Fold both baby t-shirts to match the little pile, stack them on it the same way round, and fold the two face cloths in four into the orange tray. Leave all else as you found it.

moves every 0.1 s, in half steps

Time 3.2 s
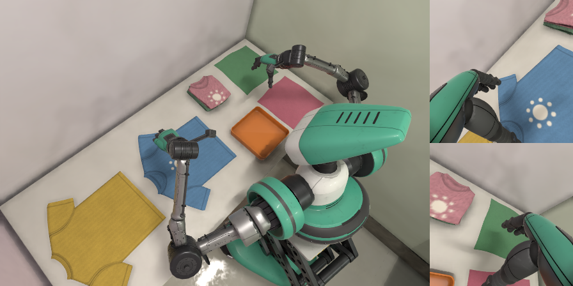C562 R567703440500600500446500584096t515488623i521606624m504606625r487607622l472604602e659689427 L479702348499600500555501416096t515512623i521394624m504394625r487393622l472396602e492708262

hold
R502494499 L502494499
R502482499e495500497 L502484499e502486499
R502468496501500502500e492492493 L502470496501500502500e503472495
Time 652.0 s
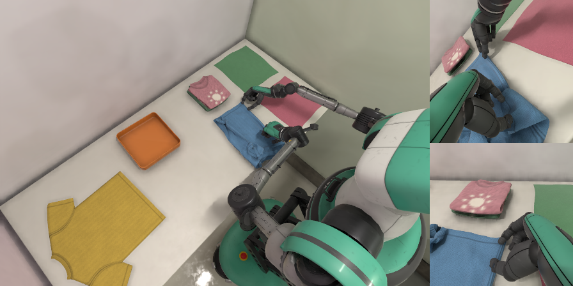C562 R557742429449576460439500579016t515526624i515569626m506544574r490540567l479539560e662688379 L582739386500600500545500411013t515473624i515433625m506457574r490459566l479461560e538688297

R501506501 L500508500
R501504501
hold
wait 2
R499502499 L500502500
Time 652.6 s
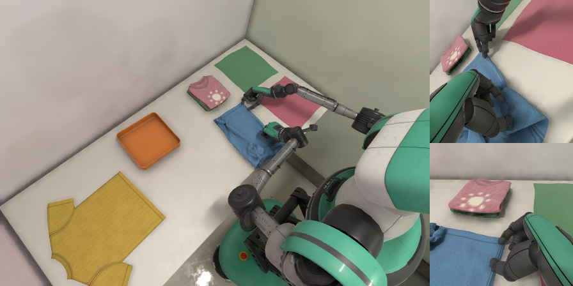C562 R557743429449576460439500579016t515526624i515569626m506544574r490540567l479539560e662688378 L582741386500600500545500411013t515473624i515433625m506457574r490459566l479461560e538688297

R497504497
R497504497 L500504500
R497502497 L500504500
R497502497 L500504500
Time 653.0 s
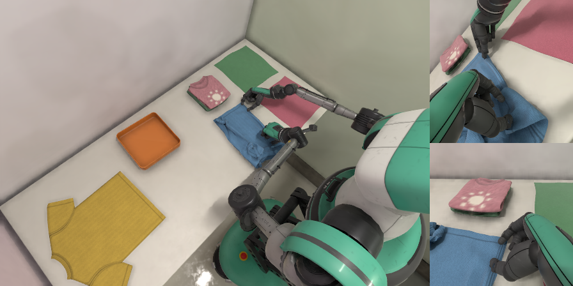C562 R557744429449576460439500579016t515526624i515569626m506544574r490540567l479539560e661689378 L582741386500600500545500411013t515473624i515433625m506457574r490459566l479461560e538688297

R497504497 L500504500
R497504497 L500504500
R497504497 L501504499
R497506497 L500504500
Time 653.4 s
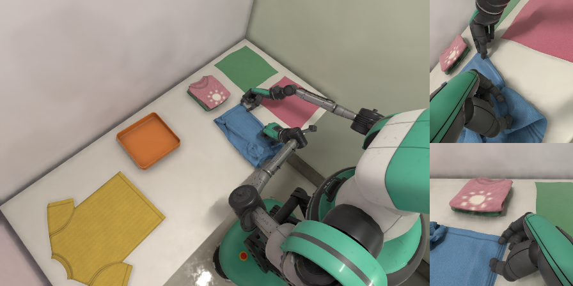C562 R556744428449576460439500579015t516526624i515569626m506544574r490540567l479539560e661689378 L582742386500600500545500411013t515473624i515433625m506457574r490459566l479461560e539688297

L500504500
hold
Rt498499501
hold
Ri499500500
hold
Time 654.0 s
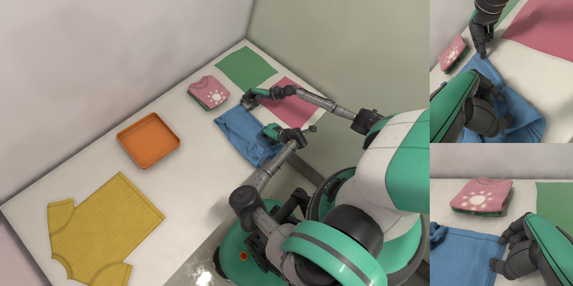C562 R556744428449576460439500579015t516526625i515568625m506544574r490540567l479539560e661689378 L582743386500600500545500411013t515473624i515433625m506457574r490459566l479461560e539688297

R499506499t497498500 L500502500
L500504500
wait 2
Li500501500
Lt500501501
Rt497499500
hold
Rt496498499
Ri500501500 Lt500502500
Rt498503500i500497500 Lt500497500i500504500
Rt499503500i500495500 Lt500494500i500506500
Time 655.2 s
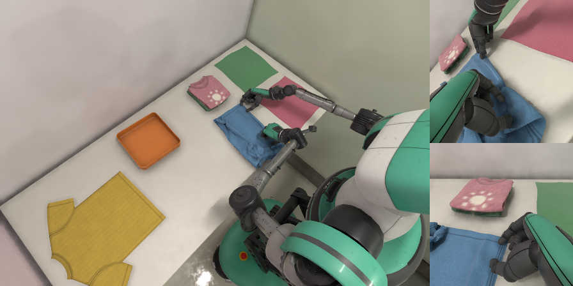C562 R556744428449576460439500579016t515525624i515568625m506544574r490540567l479539560e660689378 L582743386500600500545500411012t515473625i515434626m506457575r490459566l479461560e539688297

hold
Rt499505500i500495500 Lt500494500i501506500
Ri500495500 Lt500494500i501507500
R499508499i501495500 Lt500493500i501507500
